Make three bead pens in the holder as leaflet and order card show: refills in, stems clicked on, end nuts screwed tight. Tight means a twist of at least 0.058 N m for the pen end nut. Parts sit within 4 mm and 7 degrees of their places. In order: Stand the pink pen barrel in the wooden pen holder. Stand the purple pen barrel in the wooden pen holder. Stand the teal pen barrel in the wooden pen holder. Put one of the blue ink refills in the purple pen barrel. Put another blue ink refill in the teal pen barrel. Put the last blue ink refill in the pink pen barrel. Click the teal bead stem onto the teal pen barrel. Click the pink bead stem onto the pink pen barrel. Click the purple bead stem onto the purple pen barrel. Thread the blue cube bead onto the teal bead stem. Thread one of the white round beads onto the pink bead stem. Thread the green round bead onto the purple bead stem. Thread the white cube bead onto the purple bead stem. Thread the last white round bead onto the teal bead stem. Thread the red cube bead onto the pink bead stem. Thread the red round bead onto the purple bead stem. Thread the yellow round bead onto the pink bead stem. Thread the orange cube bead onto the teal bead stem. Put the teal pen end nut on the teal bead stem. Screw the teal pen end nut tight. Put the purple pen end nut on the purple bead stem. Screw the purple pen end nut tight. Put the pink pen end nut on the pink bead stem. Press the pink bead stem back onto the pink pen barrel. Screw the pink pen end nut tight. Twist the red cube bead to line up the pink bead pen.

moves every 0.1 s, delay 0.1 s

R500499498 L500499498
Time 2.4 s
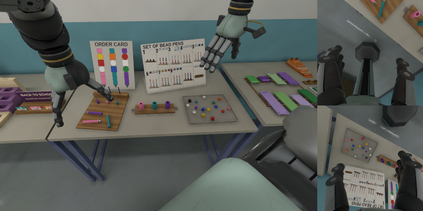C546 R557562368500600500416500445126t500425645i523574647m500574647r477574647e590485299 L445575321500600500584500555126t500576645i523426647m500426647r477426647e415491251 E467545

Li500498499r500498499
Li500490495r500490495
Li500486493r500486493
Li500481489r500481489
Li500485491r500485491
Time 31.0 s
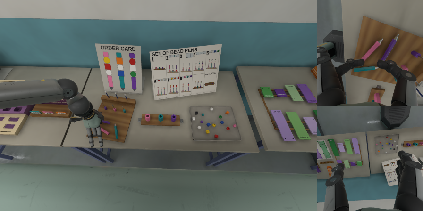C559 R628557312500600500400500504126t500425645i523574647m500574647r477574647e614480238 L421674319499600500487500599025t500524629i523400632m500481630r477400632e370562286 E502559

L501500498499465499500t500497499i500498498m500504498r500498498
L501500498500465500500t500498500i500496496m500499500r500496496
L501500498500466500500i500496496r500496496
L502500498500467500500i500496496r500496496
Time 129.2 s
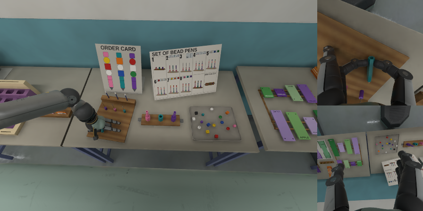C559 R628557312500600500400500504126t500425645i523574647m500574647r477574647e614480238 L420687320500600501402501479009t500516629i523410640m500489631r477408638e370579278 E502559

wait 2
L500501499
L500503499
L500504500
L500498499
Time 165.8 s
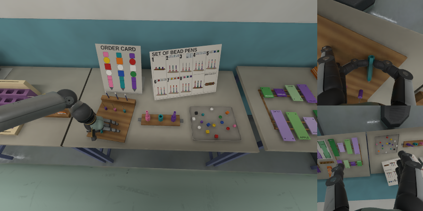C559 R628557312500600500400500504126t500425645i523574647m500574647r477574647e614480238 L419687319501600501402502480009t500516628i523408638m500489630r477416642e369580275 E502559

Lt500504500m500496500
Lt500506500i500496497m500492500r500495497
Lt500504500i500494496r500486491
Li500492493
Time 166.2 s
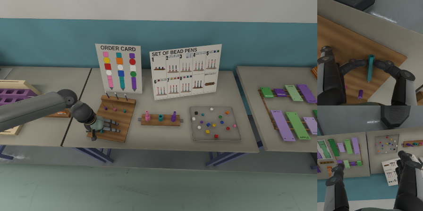C559 R628557312500600500400500504126t500425645i523574647m500574647r477574647e614480238 L419687319501600501402502480016t500519628i523408638m500485630r477415641e369580275 E502559

Li500494495r500490493
Li500494495m500499500r500494495
L499497499r500495496
L499492499t500500501i500498498
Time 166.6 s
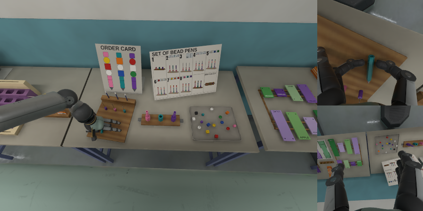C559 R628557312500600500400500504126t500425645i523574647m500574647r477574647e614480238 L419687319501600501402501480023t500521628i523400631m500481630r477401632e370580275 E502559

L500486499
L500480498499500501500
L500480498
L500491499
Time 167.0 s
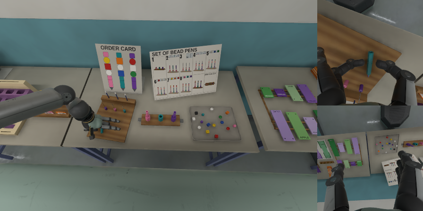C559 R628557312500600500400500504126t500425645i523574647m500574647r477574647e614480238 L419681319500600501402501480024t500522629i523398630m500480630r477398629e369578275 E502559

L500501499499500501500
L500503499
hold
L500500499
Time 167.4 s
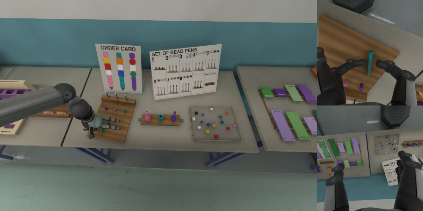C559 R628557312500600500400500504126t500425645i523574647m500574647r477574647e614480238 L419680319499600500402499480024t500522629i523398629m500480630r477398629e369578276 E502559

hold
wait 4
L500501499
L500503499501501500500
L500505499
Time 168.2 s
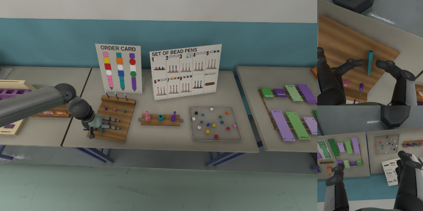C559 R628557312500600500400500504126t500425645i523574647m500574647r477574647e614480238 L419680319499600500402499480024t500522629i523398629m500480630r477398629e369578276 E502559

L499505499
L500505499
L500505499
L500505499
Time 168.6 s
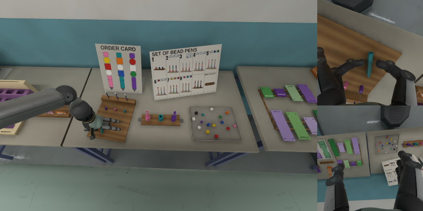C559 R628557312500600500400500504126t500425645i523574647m500574647r477574647e614480238 L418682319499600500402499481024t500522629i523398629m500480630r477398629e369579275 E502559

L499505499
L499505499
L500505499
L500505499
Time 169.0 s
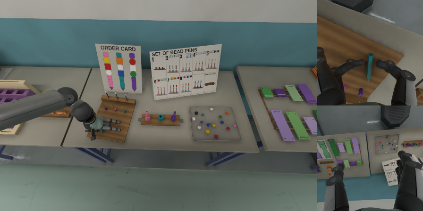C559 R628557312500600500400500504126t500425645i523574647m500574647r477574647e614480238 L418685319499600500402499481024t500522629i523398629m500480630r477398629e370580275 E502559

L500505499
L500505499
L500505500
L500504500
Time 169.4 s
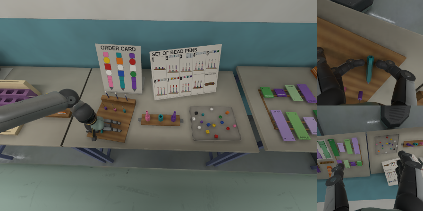C559 R628557312500600500400500504126t500425645i523574647m500574647r477574647e614480238 L418687319499600500402499481024t500522629i523398629m500480630r477398629e370581276 E502559

L500503499
L500499499
hold
hold
hold
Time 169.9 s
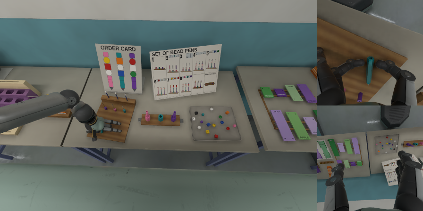C559 R628557312500600500400500504126t500425645i523574647m500574647r477574647e614480238 L418688319499600500402499481023t500521629i523398629m500480630r477398629e370582276 E502559

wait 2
Lt500498500m500501500
Lt500495500m500505500
hold
Lt500496500m500505500
Lt500497500m500505500
Lt500497500m500505500
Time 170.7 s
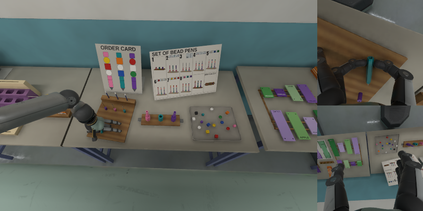C559 R628557312500600500400500504126t500425645i523574647m500574647r477574647e614480238 L418688319499600500402499481015t500517629i523398629m500485630r477398629e370582276 E502559

Lt500497500m500502500
Lt500500499i500501501m500502499r500501501
Lt500499498i500506505m500504497r500504504
L500501499r500506505
Lt500497498i500506505m500505498r500506505
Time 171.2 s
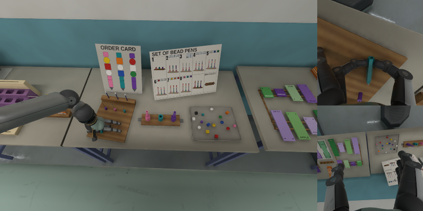C559 R628557312500600500400500504126t500425645i523574647m500574647r477574647e614480238 L418688319499600500402499481011t500516629i523398630m500487631r477398630e370582276 E502559

L500500499i500506505r500506505
Li500506505r500506505
L499501499i500506505r500506505
Li500506505
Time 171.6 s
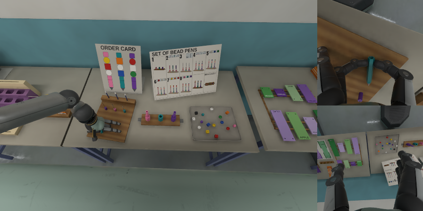C559 R628557312500600500400500504126t500425645i523574647m500574647r477574647e614480238 L419688319500600500402500481010t500516628i523403634m500489630r477403634e370582276 E502559

hold
hold
L499491499
L499483498
L499487499t500497500m500504499
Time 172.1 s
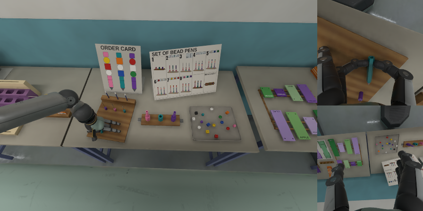C559 R628557313500600500400500504126t500425645i523574647m500574647r477574647e614480238 L419687319500600500402500481008t500516628i523407637m500490630r477406637e370581275 E502559

L499496498501500500500t500497499
L500505499r500501501
L500511499t500496499m500505498
L500509499
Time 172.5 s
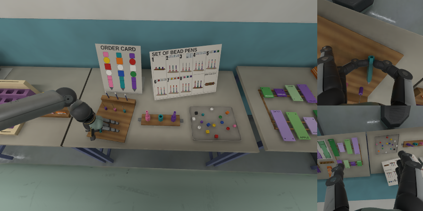C559 R628557312500600500400500504126t500425645i523574647m500574647r477574647e614480238 L418685319500600501402500481008t500515629i523409638m500490630r477408638e369580275 E502559

hold
hold
hold
L499501499
L499503500
